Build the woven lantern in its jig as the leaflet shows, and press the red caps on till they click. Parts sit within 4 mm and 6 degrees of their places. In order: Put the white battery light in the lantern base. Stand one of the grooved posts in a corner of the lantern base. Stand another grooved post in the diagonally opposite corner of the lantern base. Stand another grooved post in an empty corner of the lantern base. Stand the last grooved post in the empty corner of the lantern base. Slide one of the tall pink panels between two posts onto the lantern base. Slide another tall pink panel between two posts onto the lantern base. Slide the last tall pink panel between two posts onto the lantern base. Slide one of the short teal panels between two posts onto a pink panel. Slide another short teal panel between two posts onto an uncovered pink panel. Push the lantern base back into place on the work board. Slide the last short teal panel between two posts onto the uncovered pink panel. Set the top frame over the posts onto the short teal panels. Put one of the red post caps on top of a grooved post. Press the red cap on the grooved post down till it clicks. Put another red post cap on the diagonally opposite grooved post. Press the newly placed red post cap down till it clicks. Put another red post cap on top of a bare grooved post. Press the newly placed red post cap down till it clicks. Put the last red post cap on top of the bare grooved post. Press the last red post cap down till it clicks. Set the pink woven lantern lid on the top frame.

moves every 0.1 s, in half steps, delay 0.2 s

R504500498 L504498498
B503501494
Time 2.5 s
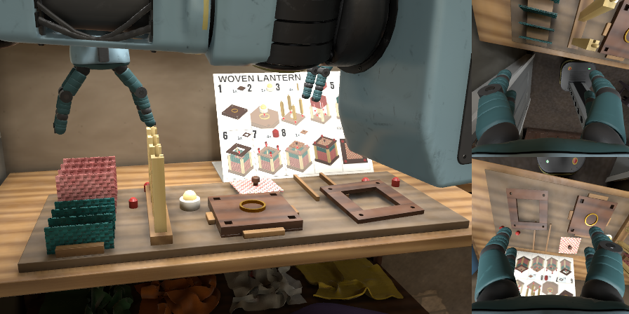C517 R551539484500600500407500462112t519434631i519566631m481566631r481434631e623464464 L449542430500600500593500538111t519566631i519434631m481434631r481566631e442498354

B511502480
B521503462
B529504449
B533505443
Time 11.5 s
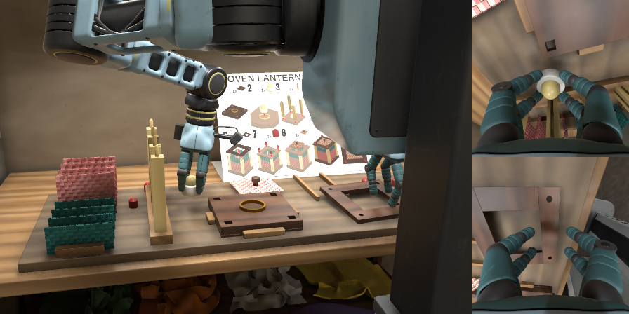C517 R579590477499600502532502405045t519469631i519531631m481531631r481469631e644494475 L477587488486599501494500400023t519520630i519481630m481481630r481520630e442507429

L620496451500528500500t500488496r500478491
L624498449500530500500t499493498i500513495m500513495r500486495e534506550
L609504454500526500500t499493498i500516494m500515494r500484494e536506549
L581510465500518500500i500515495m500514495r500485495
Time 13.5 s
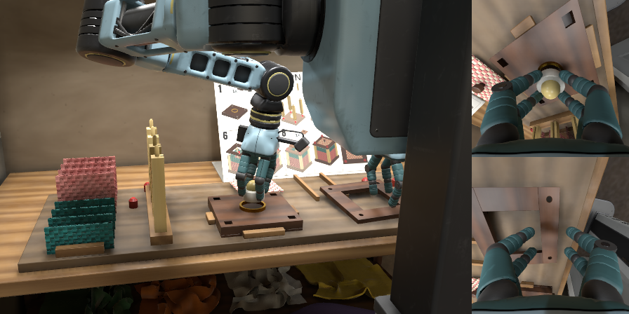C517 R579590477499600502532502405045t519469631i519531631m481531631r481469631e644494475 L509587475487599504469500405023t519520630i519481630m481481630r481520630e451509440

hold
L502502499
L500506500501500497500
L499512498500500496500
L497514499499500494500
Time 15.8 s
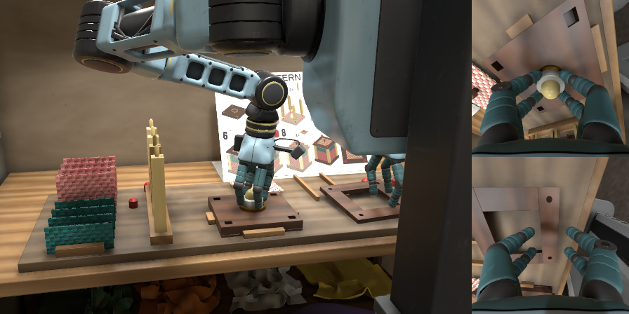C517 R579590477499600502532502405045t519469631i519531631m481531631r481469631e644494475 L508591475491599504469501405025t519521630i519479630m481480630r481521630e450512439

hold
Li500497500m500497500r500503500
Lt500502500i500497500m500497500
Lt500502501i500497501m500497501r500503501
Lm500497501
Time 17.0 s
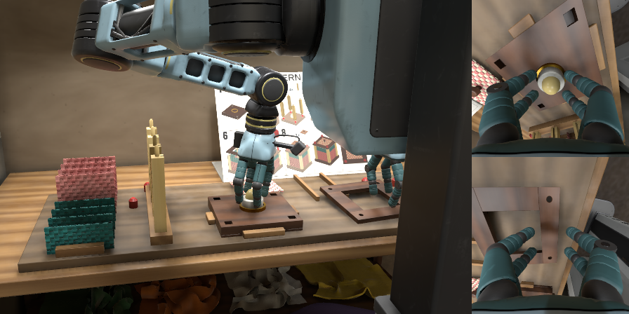C517 R579590477499600502532502405045t519469631i519531631m481531631r481469631e644494475 L508588475491599504469501405039t518528631i519472631m481473631r481528631e449510438

L405406557495550498500t500500501i500499500m500498500r500501500
L392414566492558497500t500501500
L386418568492560497500
L386418568494562496500e492470482
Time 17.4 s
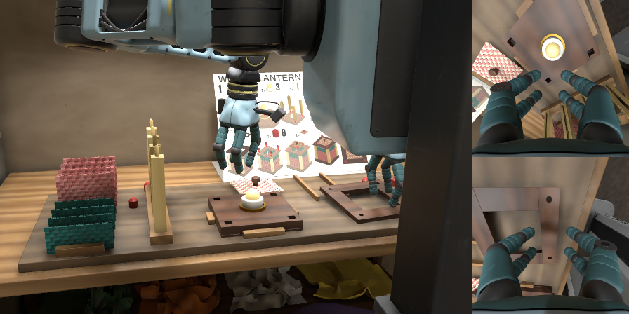C517 R579590477499600502532502405045t519469631i519531631m481531631r481469631e644494475 L498572482493600504451500413027t518522631i519479630m481479630r481521630e444504432

L386418568496562497500
L384422569496564497500
L383432572496564497500
L389454569496562497500
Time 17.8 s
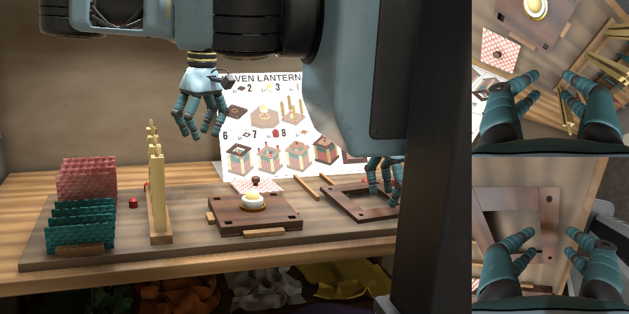C517 R579590477499600502532502405045t519469631i519531631m481531631r481469631e644494475 L479559494496600501424498434033t518525631i519476631m481475631r481524631e442499427

L397476563498556496500
L419504549499544498500
L441524534500532500500
L466540518501520502500
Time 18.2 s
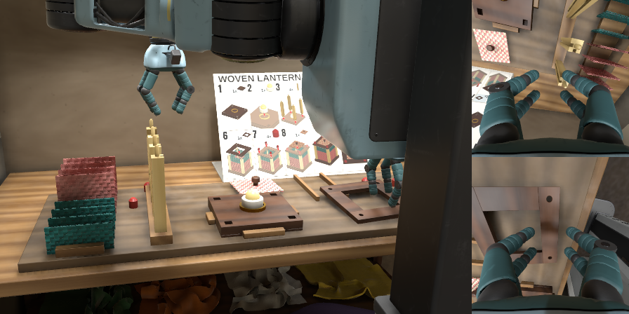C517 R579590477499600502532503405045t519469631i519531631m481531631r481469631e644494475 L460550505500600500406500465033t518525631i519476631m481475631r481524631e444497431

L484548508e507510515
L496536502
L502520499
hold
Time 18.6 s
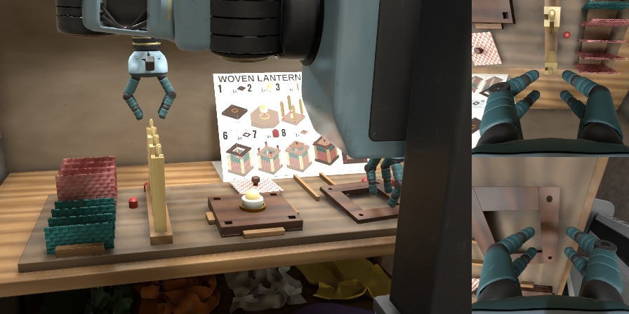C517 R579590477499600502532502405045t519469631i519531631m481531631r481469631e644494475 L452555510501600499402501479033t518525631i519476631m481475631r481524631e445499434

hold
hold
hold
hold
hold
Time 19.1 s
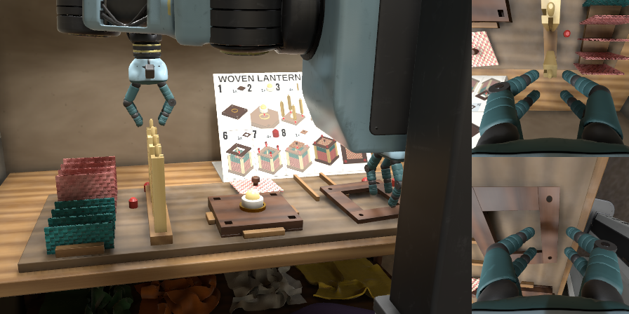C517 R579590477499600502532502405045t519469631i519531631m481531631r481469631e644494476 L452558510500600500402500479033t518525631i519476631m481475631r481524631e445499434

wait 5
L504518498
L504536498
L503548496t500496499i500506499m500506499r500494499
L503546496t500498500i500501500m500502500r500499500
L503532496t500494499i500508498m500508498r500492498
Lt500500501i500500501m500500501r500500501
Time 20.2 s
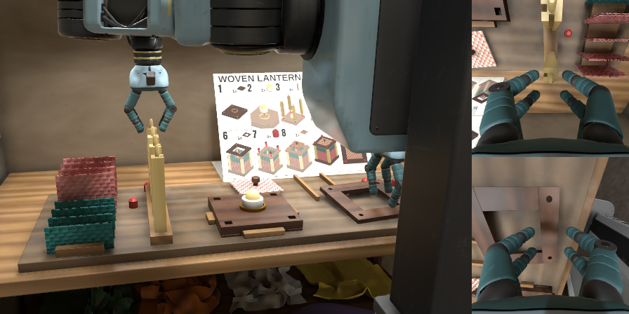C517 R579590477499600502532502405045t519469631i519531631m481531631r481469631e644494476 L452563510500600500402500479032t518524631i519476631m481475631r481524631e446501434

Li500498501m500499501r500502501
Lt500497500i500502501m500502501r500498501
Lt500495500i500504500r500496500
Li500505500m500504500r500495500
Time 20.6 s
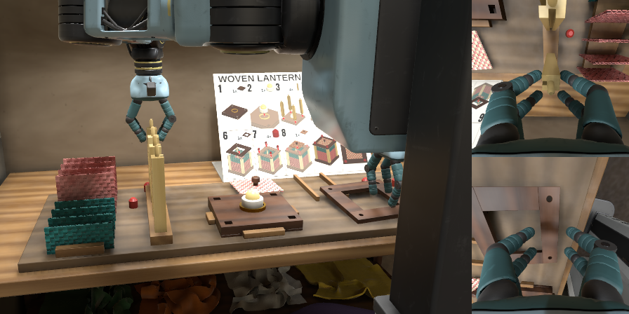C517 R579590477499600502532502405045t519469631i519531631m481531631r481469631e644494476 L453567510500600500402500479026t518522631i519479631m481479630r481521631e446503434

Lt500496500i500505500m500504500r500495500
Lt500499500i500501500m500501500r500499500
Lt500492497i500513495m500512496r500489496
Lt500484493i500524488m500522489r500478489
